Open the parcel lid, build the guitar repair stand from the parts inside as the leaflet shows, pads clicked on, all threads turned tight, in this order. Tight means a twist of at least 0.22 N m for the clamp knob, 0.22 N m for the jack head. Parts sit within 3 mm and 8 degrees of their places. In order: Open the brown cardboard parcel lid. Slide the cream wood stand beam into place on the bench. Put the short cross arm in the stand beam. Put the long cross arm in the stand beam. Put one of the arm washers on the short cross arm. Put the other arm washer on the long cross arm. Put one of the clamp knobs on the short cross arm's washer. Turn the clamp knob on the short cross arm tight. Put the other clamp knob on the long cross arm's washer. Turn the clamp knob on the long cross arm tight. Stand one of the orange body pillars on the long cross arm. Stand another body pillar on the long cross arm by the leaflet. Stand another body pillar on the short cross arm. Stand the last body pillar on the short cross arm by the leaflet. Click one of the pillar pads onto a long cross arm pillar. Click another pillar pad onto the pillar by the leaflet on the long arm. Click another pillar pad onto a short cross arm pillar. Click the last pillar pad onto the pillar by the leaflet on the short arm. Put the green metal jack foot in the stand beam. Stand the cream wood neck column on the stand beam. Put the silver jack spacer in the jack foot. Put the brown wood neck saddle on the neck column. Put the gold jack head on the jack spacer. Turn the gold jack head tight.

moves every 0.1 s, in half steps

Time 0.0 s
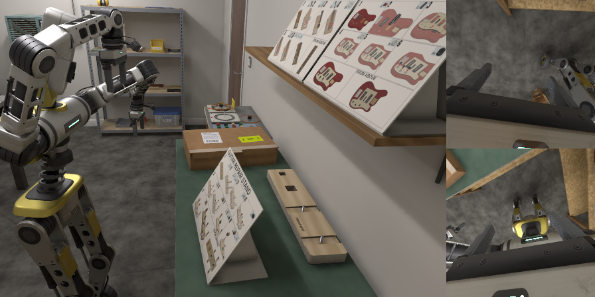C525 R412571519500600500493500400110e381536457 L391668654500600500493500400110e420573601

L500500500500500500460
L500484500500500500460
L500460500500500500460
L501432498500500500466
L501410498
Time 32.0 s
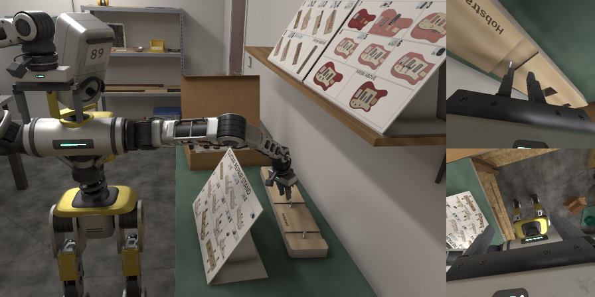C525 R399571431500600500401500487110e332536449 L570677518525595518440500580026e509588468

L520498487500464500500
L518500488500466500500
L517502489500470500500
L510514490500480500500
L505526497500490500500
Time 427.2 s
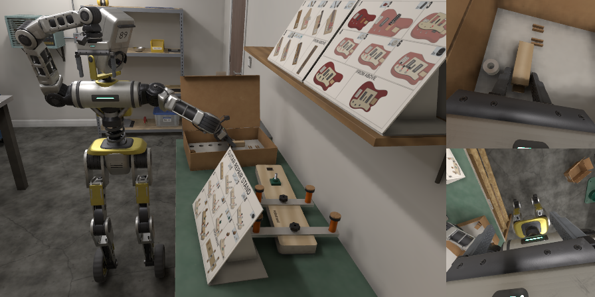C525 R382571557500600500401500487110e315536575 L523688667570570513518500402039e489628591

L500502500500500500461
hold
hold
hold
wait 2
L500474500
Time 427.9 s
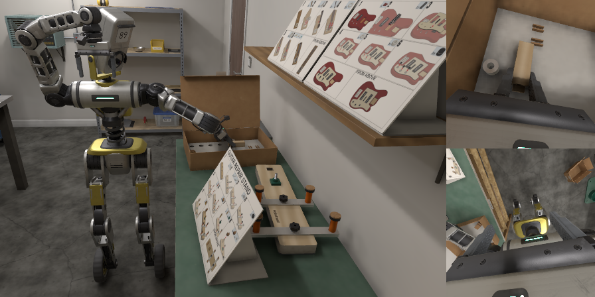C525 R382571557500600500401500487110e315536575 L523687667570571513518500402029e489628591

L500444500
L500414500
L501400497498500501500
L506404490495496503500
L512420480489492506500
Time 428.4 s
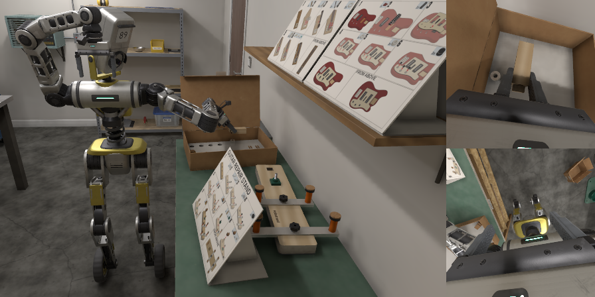C525 R382571557500600500401500487110e315536575 L524664665568572513520498402029e488625587

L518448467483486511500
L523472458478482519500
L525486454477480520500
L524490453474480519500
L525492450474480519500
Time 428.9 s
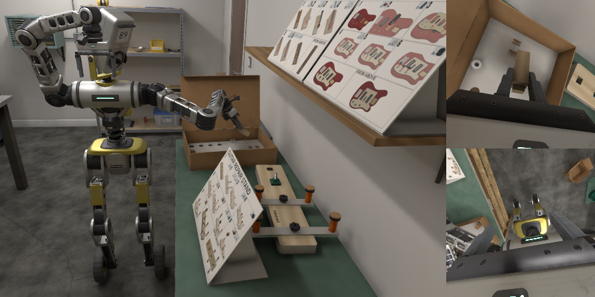C525 R382571557500600500401500487110e315536575 L530657654553585506538483409029e486620581

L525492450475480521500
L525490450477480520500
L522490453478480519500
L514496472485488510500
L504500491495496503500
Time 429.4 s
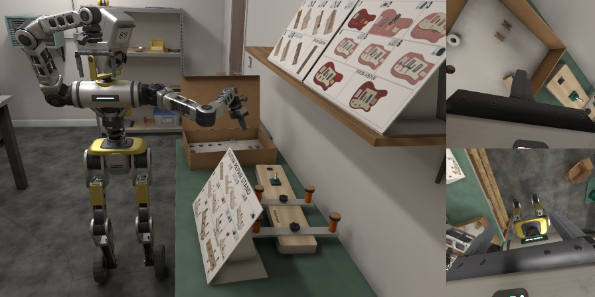C525 R382571556500600500401500487110e315536575 L536656643540592498554474420000e486615579

L500500500
hold
L498502496499498503539
L494508489498492505500
L488512482499484510500
L482516476496478514500
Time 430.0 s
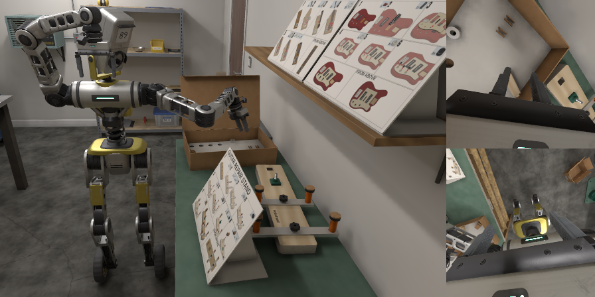C525 R382571557500600500401500487110e315536575 L534657641536593499560476424039e484615577

L482518471495474516500
L480522468496472518500
L480522468496472518500
L479520466496472518500
L479520466496472518500
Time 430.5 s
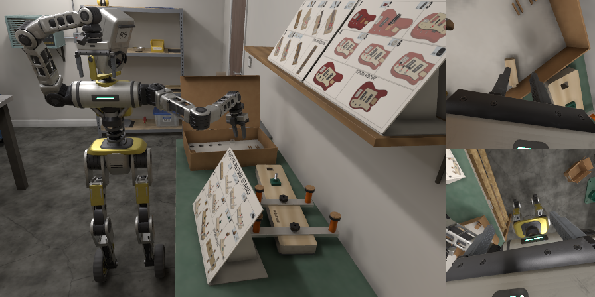C525 R382571557500600500401500487110e315536575 L529662633520598503581485443039e479615570

L479520466494472519500
L480520468494472519500
L478518469495474516500
L481516469497476515500
L485514476498482513500
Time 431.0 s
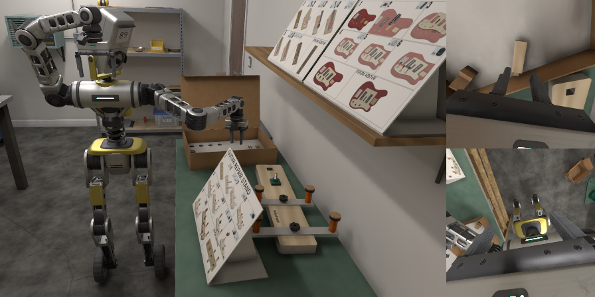C525 R382571557500600500401500487110e315536575 L524668624504600501594497466039e476615567

L492510486498488508500
L496504493497494504500
hold
hold
hold
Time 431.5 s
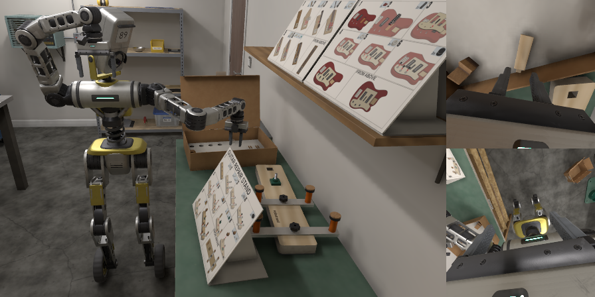C525 R382571557500600500401500487110e315536575 L522669622500600500596500471039e476615567

L501522502
L501546502
L503562501
L502568499
L500560500
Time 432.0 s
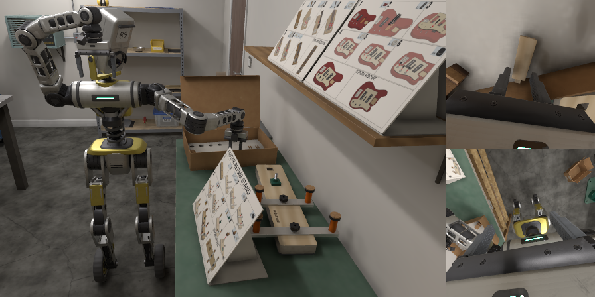C525 R382571557500600500401500487110e315536575 L523683622500600500596500471039e476619568

L500546500
L500532500
L500524500
L500512500
hold
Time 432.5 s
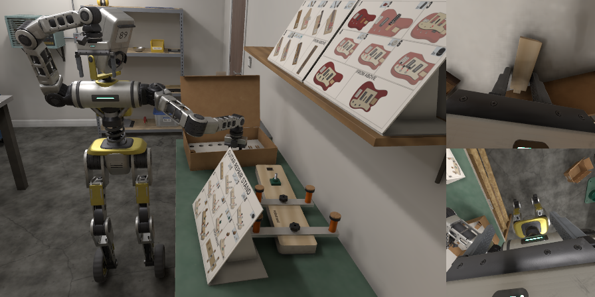C525 R382571557500600500401500487110e315536575 L523690622500600500596500471039e476622569

L500500500
hold
L500500500500500500461
hold
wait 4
L500472500
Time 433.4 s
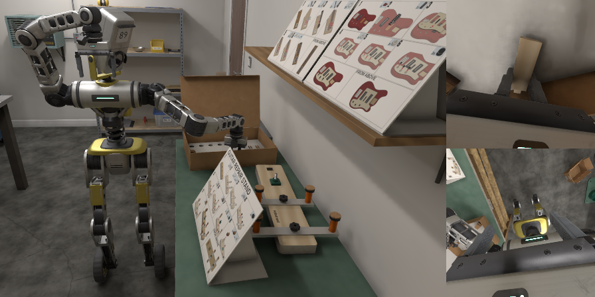C525 R382571557500600500401500487110e315536575 L523690622500600500596500471029e476622569

L500442500
L500416500
L500402500
L504406495494496497500
L512420489489490492500
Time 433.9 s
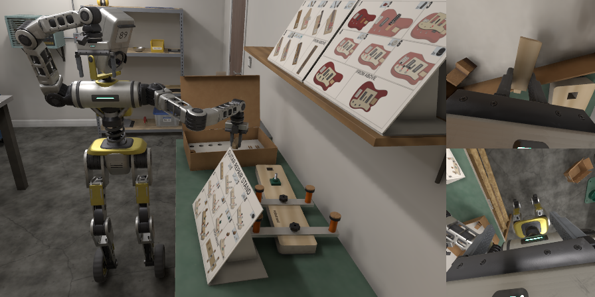C525 R382571557500600500401500487110e315536575 L523668621501600498596498472029e476614567

L518448483484482488500
L522472479478478485500
L526486477477476483500
L526490477477476483500
L526490477476476481500
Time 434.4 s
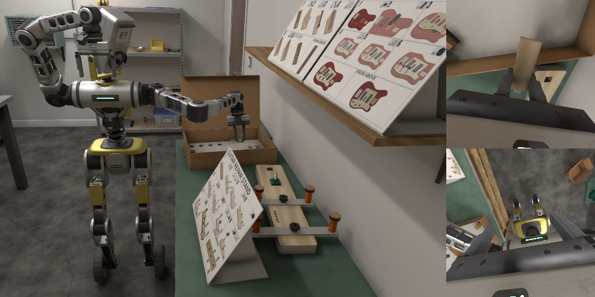C525 R382571557500600500401500487110e315536575 L529660616517597482598481494029e478606567

L526490477476476481500
L526490477477476483500
L527488478477476483500
L525488479477476483500
L527488478478478480500
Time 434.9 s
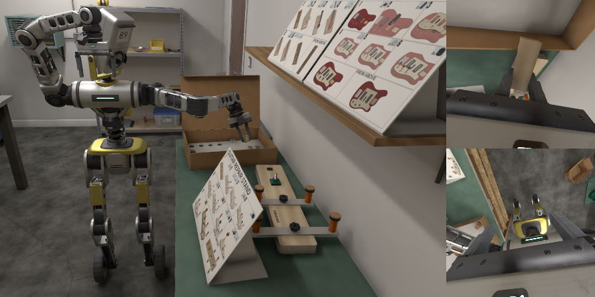C525 R382571557500600500401500487110e315536575 L537657610539586468592467522029e477599567

L527488478478478480500
L525486479477476483500
L526486481477476483500
L526486481477476483500
L526486481477476483500
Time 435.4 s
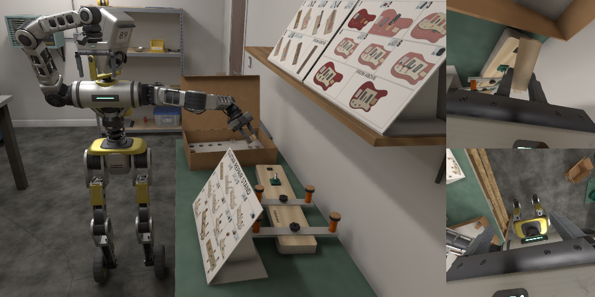C525 R382571557500600500401500487110e315536575 L544653605561570462577459548029e475594566

L525486479477476483500
L524488482477476483500
L525486484476476481500
L525486484476476481500
L524486482477476483500
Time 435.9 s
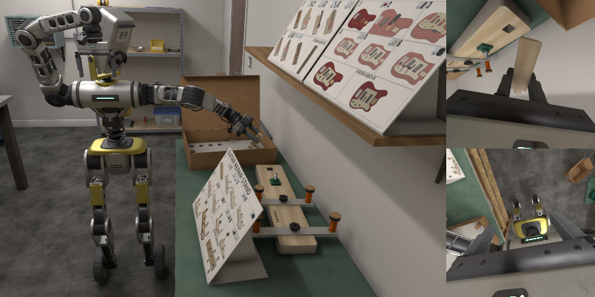C525 R382571557500600500401500487110e315536575 L551649600579550465557461573029e473590565

L523486483479476482500
L524484485479476482500
L524484485477476483500
L524486485477478483500
L524486485477478483500
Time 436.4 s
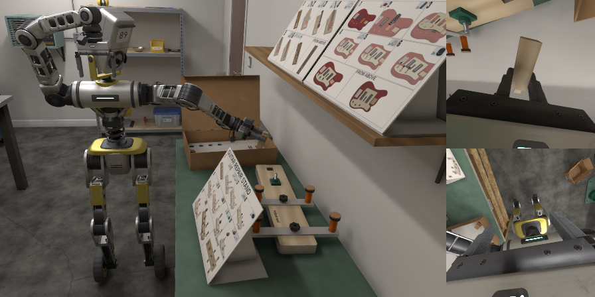C525 R382571557500600500401500487110e315536575 L558645596593529476533471590029e470588563

L524486485476476481500
L522486486476476481500
L521486488477476483500
L521488488477476483500
L521494488479476482500
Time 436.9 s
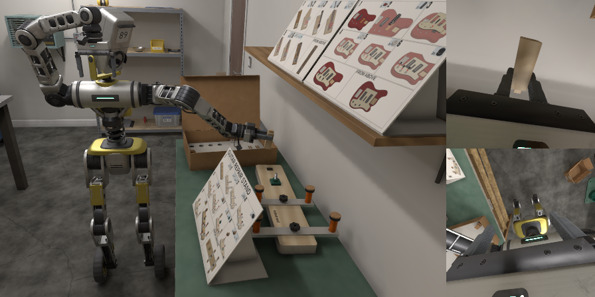C525 R382571557500600500401500487110e315536575 L564642592599509493508489599029e467590560

L518518488480480484500
L513548491484484488500
L508576498492490493500e516566505
L503590501e510578506
L501582502e499580503
